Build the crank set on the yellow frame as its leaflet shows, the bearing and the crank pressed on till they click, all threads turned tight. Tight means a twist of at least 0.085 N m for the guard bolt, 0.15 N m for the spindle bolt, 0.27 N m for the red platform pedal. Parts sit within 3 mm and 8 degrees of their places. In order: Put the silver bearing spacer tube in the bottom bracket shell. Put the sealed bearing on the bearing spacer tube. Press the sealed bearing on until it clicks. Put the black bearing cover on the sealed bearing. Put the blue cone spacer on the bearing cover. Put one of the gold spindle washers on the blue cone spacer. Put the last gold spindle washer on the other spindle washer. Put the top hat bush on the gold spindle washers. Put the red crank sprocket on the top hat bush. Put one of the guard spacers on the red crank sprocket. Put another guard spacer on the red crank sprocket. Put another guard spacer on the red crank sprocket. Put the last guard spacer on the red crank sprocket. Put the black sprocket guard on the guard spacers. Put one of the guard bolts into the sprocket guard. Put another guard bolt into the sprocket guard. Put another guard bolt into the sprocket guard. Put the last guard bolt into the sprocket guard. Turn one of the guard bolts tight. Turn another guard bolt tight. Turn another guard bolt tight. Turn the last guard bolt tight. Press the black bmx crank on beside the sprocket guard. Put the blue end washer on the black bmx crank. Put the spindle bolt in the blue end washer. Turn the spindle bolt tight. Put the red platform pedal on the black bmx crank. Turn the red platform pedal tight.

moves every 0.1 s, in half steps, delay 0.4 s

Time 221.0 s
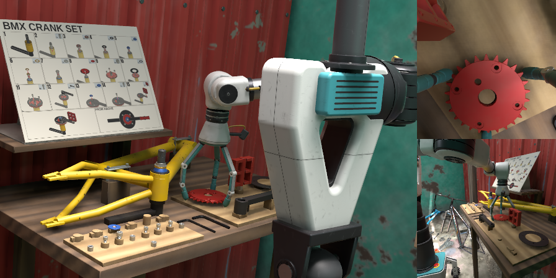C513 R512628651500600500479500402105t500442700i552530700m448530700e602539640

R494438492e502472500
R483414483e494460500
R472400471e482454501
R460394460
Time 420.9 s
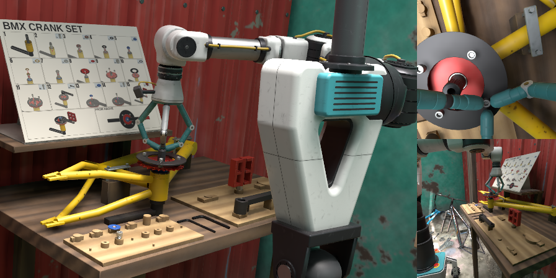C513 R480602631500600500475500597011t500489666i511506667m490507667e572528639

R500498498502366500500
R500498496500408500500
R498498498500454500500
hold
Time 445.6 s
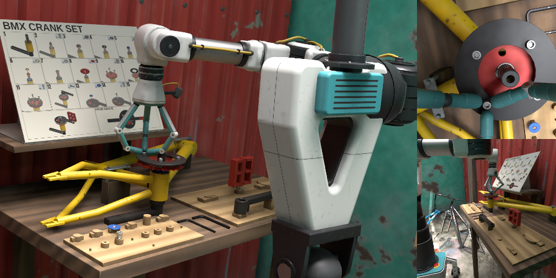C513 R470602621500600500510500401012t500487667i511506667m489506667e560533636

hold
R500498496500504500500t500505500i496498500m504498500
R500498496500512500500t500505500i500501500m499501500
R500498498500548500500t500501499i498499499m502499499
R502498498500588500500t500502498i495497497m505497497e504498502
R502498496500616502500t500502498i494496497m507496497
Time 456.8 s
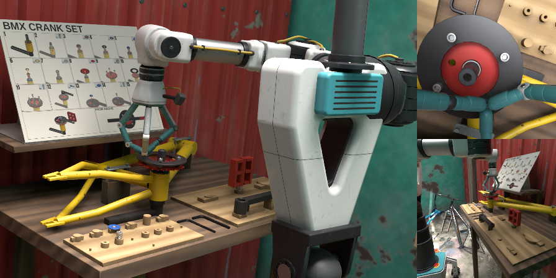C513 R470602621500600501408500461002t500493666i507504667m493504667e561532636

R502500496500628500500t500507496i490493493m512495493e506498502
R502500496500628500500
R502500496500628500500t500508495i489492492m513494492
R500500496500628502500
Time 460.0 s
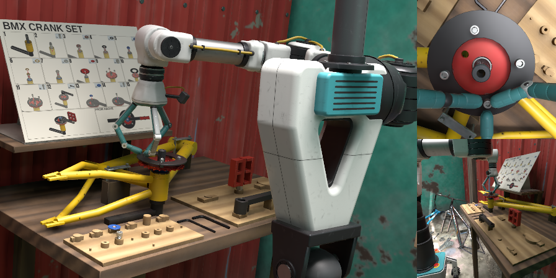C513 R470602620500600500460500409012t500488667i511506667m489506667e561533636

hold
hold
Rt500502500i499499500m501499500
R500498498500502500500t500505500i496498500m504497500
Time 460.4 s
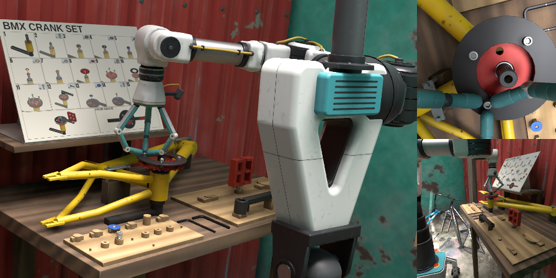C513 R470602620500600500509500400012t500488667i511506667m489506667e561533636

R500498498500504500500t500505500
R500498498500512500500t500505500i496498500m504498500
R500498498500548500500t500501499i498499499m502499499
R500498498502588500500t500503498i495497497m505497497
R500500498502616500500t500502498i496498497e502496500
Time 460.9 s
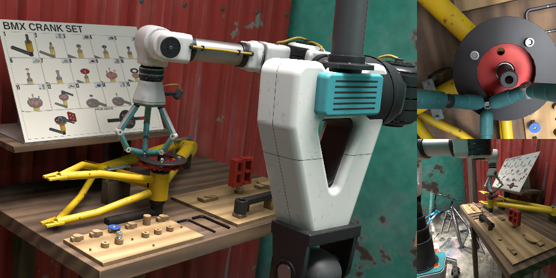C513 R470602620500600500509499400005t500492668i508505668m492504667e561534636

R500500498502626500500t500504498i494497496m506497496
R500498498500628500500i494496496m507496496
R500498496500628502500t500505498i493496496m508496496
R500498498500628500500t500506497i492495495m509496495e500498500
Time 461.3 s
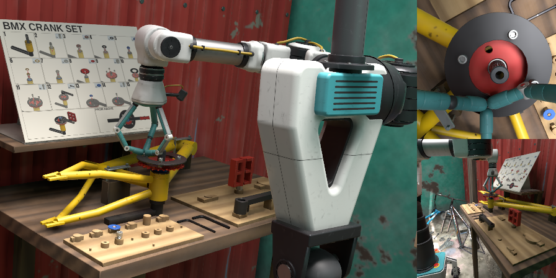C513 R470602621500600500474500404002t500494666i507504667m492504668e561534636

R500498496500628500500i491495495m510495495
R500498496500628500500t500506496i491494494m511494494
R500500496500628500500e506498502
R500500498500628500500t500508495i489494493m512494493
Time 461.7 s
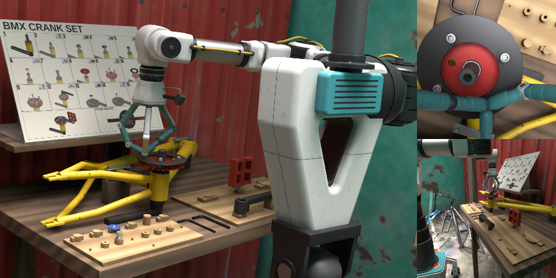C513 R470602621500600500408500461002t500494666i507504667m492504667e561533636

R500500498500628500500
R500500496500628500500t500509495i488493492m513493492
R500498496500628502500e504498502
R500498496500628502500
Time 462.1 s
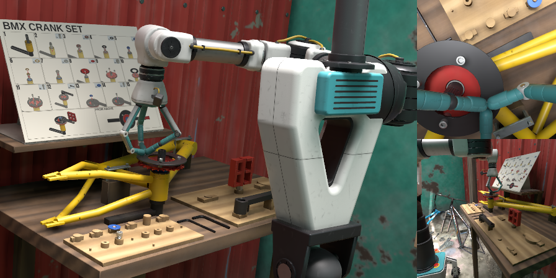C513 R470602621500600500408500539002t500494666i507504667m492504667e561532636

R500498496500622500500
R500498498500584500500
R500500498500542500500
Rt500507496i490493494m512494494
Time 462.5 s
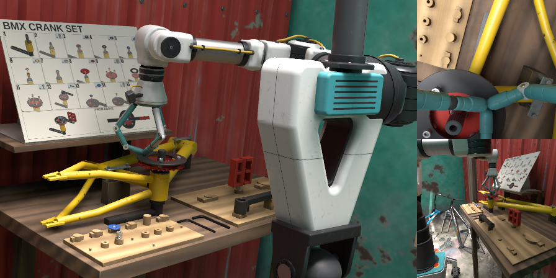C513 R470602621500600500455500589002t500494666i507504667m492504667e561532636

Rt500506497i491494495m510495495
Ri491494494m511495494
Rt500505497i493495495m509496495
R500498496500498500500t500502499i497498499m503499499
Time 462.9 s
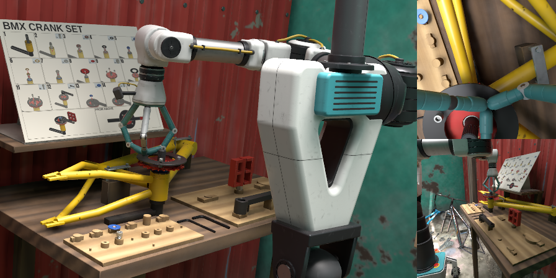C513 R470602620500600500500500600002t500494666i507504667m492504667e561532636

R500498496500490500500t500499500i501500500m499500500
R502498496500452500500t500498500i501501500m499501500e502496500
R502500498500412500500t500497500i502501500m498501500
R500498498502384500500t500497500i503502500m497502500
R500498498502374500500t500497500i503502500
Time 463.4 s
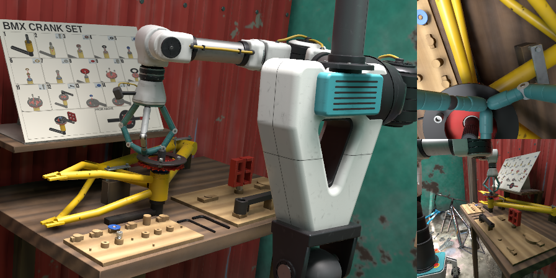C513 R470602620500600500500500600002t500494666i507504668m492504667e561532637

R500496498500370500500e498502500
R500494498500370500500i501500500
R498494498500372500500t500499501
R498496496500372500500t500499501
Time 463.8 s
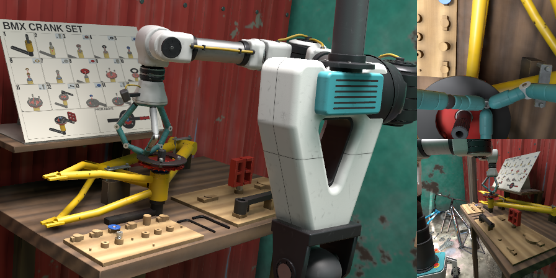C513 R471602621500600500457500590007t500491666i509505667m490505667e561532636

R498498496500372500500t500499501e500500500
R500498496500372500500
R500500498502372500500t500499500
R500502498502370500500
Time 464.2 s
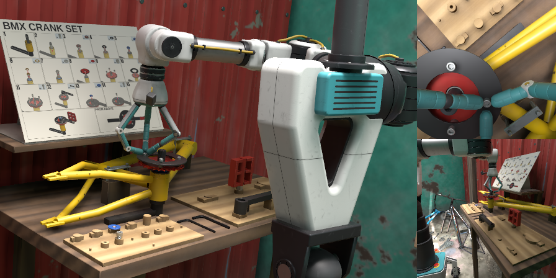C513 R471602621500600500402500522012t500489667i511506667m489506667e561533637

R498502498500370500500e500504500
R498498496500370500500
R500496496500372500500
R500498496502378500500
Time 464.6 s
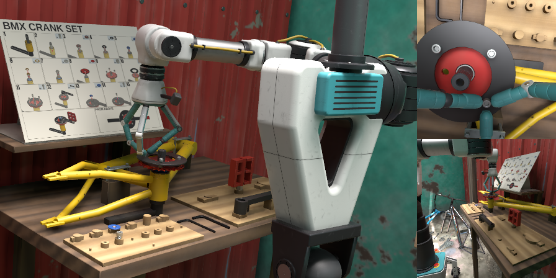C513 R470602621500600500412500453012t500488667i511506667m489506667e561533637

R500498498502416500500
hold
hold
R500498496500498500500
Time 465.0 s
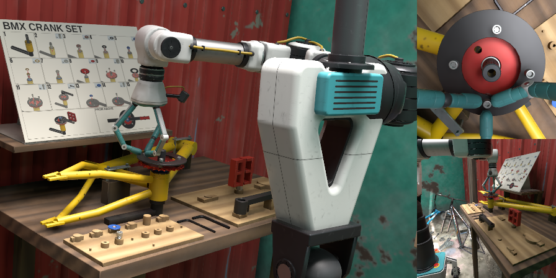C513 R470602620500600500483500402012t500487667i511506667m489506667e561534636

hold
hold
R500498498500502500500t500503500i497499500m503499500
Rt500505500i495498500m504498500
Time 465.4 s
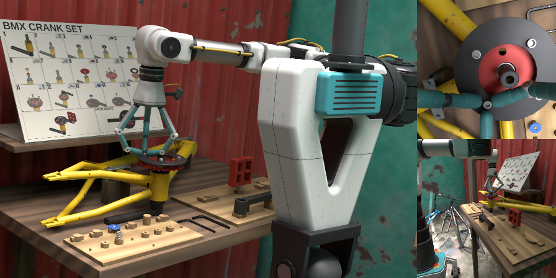C513 R470602621500600500510500400012t500487667i511506667m489506667e561534636

R500498498500504500500t500505500m504498500
R500498498500512500500t500505500i500499500m504498500e500494500
R500498498500548500500t500501500i499499500m501500500
R502500498500588500500t500502498i495497497m505497497
R502500498500616500500t500502498
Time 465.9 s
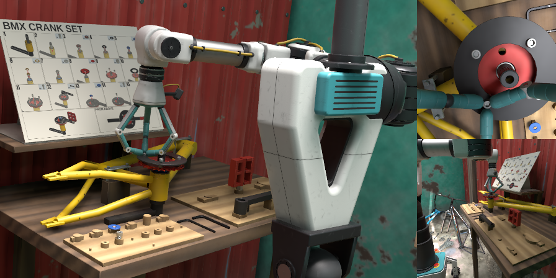C513 R470602620500600500509500400005t500491667i508505668m492505667e561534636

R502500498500626500500t500504498i493497496m506496496e500498500
R500500498500628498500m507497496
R500500496500628500500t500505498i493496496m508496496
R500500496500628500500t500505497i492495495m509496495
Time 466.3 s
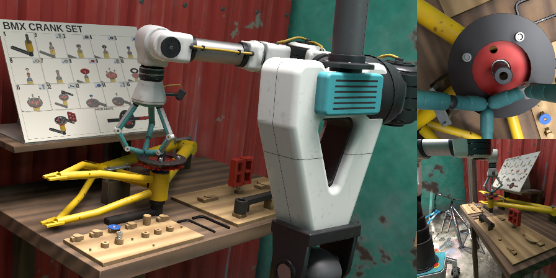C513 R470602621500600500483500401003t500494667i508504668m493504668e561533636

R502498496500628500500t500506497m510495495e504498502
R502498498500628500500i491494494m511495494
R500500498500628500500t500507496i490493493m511494493
R500500498500630500500e500498500
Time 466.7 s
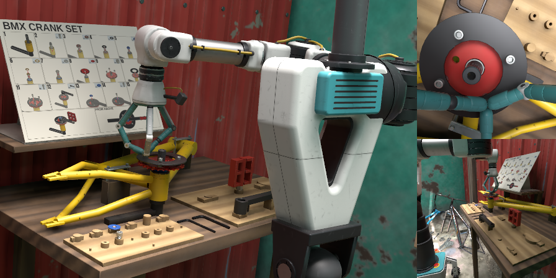C513 R470602621500600500413500451002t500494666i507504667m493504668e561533636

R500500496500630500500t500508495i488492492m513493492
R500500496500628500500
R500500496500628500500e500498500
R500500496500628500500
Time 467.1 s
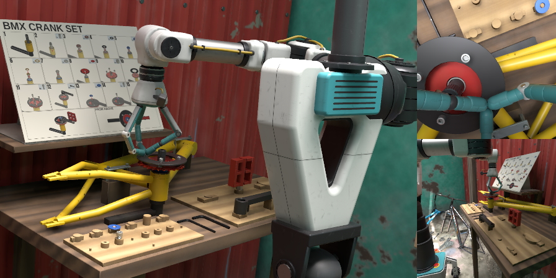C513 R470602621500600500402500519002t500494666i507504667m493504667e561533636

R502500496502622500500
R502500496502584500500
hold
R500500498500512500500
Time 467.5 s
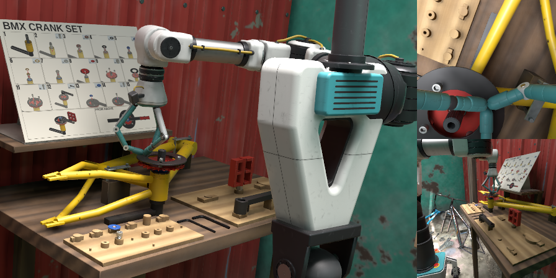C513 R470602621500600500455500589002t500494666i507504667m493504667e561532636

hold
hold
Rt500507496i491494494m510495494
R500498498500488500500t500502498i497498498m504498498
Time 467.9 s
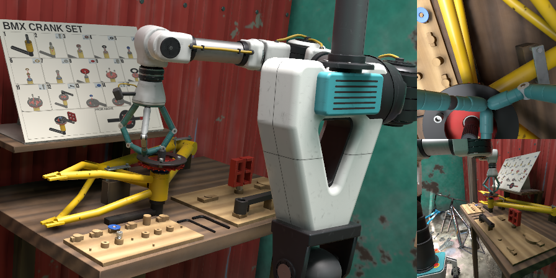C513 R470603620501600500501500600002t500494666i507504667m493504667e561532636

R500498498500450500500t500499500i501500500m500500501
R500498498500410500500t500498500i501501500m499501500e506500502
R500498498500382502500t500498500i502501500m498502500
R500498498500374500500t500497500i502502500m497502500
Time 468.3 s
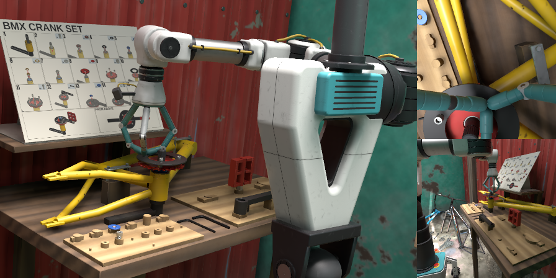C513 R470603620501600500502500600002t500494666i507504667m493504667e561532636

R500496498500372500500t500496501i503502500
R500494498500372500500i502501500m498501500e500500500
R500494496500372500500
R500494496500372500500t500499501
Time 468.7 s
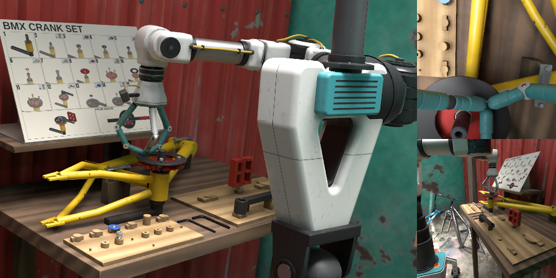C513 R470602621500600500448500586006t500492666i509505667m491505667e561532637

R498498496500370500500e500502500
R498500498500370500500
R498500498500372500500
R500502496500372500500
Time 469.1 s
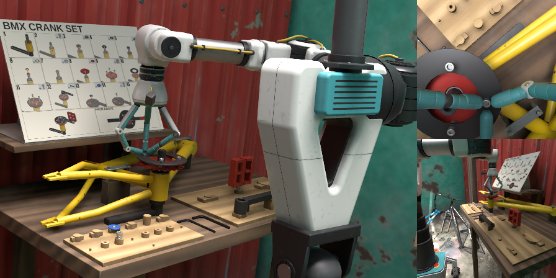C513 R471602621500600500403500522012t500489667i511506667m489506667e561533637

R500500496500372500500e500504500
R500500496502370500500
R500498498502370500500
R500498496500378500500e500502500
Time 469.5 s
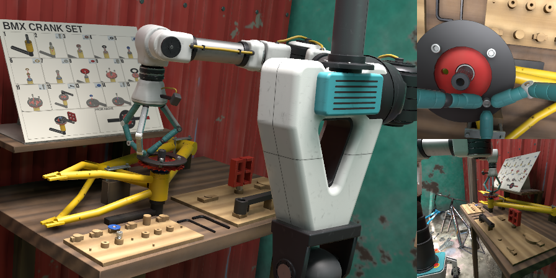C513 R470602621500600500412500453012t500488667i511506667m489506668e561533636

R498498498500416500500
hold
hold
hold
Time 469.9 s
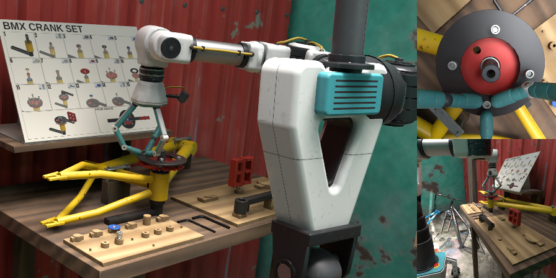C513 R470603620500600500473500404012t500488667i511506667m489506668e561534636

hold
Rt500505500i496498500m504498500
R500498498500502500500
R500498498500504500500t500505500i496498500m504497500
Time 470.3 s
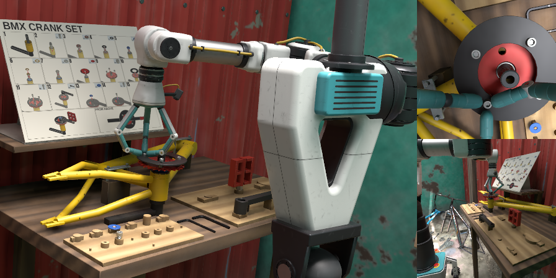C513 R470603621500600500509500400012t500488667i511506667m489506668e561534636

R500498498500512500500t500499500i501500500m504497500
R500498496502548500500t500501499i498499499m502499499
R502498498502588500500t500504497i495497497m505498497
R502500498500616500500m504499497e500498500
R502500498500626500500t500504498m505497497
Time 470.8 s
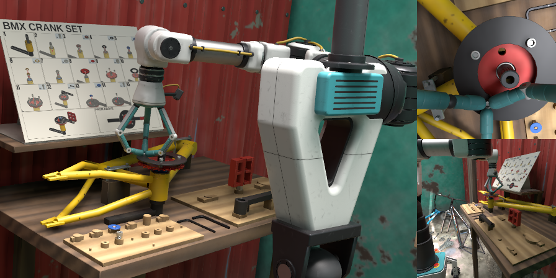C513 R470603621500600500508500400004t500493668i508505668m492504668e561534636

R502500498500628500500t500504498i494496496m506497496
R502500496500628500500t500505498
R502500496500628500500i493495496m508496496e504498502
R500498496500628500500t500505497i493494495m509496495
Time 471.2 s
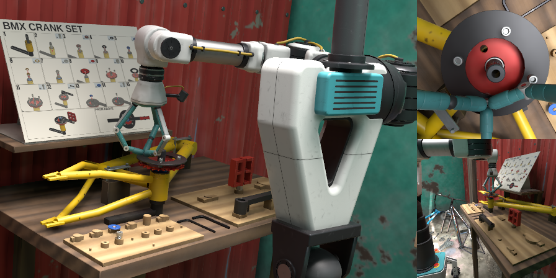C513 R470603621500600500455500411003t500494666i508505667m493504667e561533636

R500498498500628500500
R500500498500628500500t500506496i491493494m510495494
R500500498500628500500e502498500
R500498496502628500500t500508496i490492493m512495493
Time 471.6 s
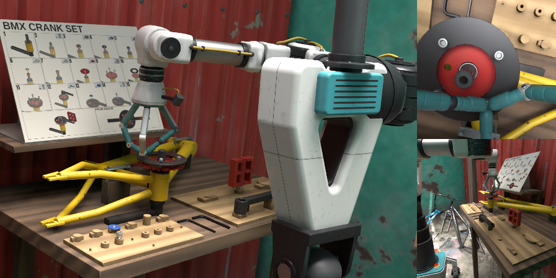C513 R470603621500600500408500461002t500494666i507505667m493504667e561533636

R500498496502628500500
R500500496500628502500t500509495i489492492m513494492
R500500496500628502500e504498502
R500498496500622502500
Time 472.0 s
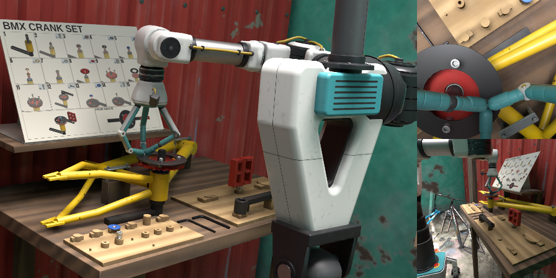C513 R470603621501600500412500548002t500494666i507505667m493504667e561532636

R500498496500584500500
R500498498500542500500
R500498498t500507496i491492494m511495494
Rt500505497i493493495m510497495
